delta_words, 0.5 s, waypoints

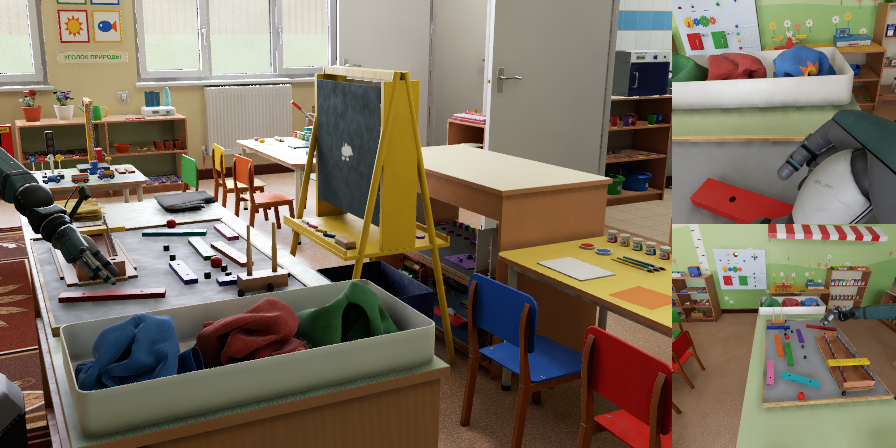R -460 473 1436, 69 71 14, 19 1 -98, 26, tips 15 18 124, 15 76 125, 7 44 74. Base. Camera 534, 0 25 97, 100 0 0

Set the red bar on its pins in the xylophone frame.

R left 5 down 35 near 3 tipaway 0 open 1t500500500m500500499 B500500500
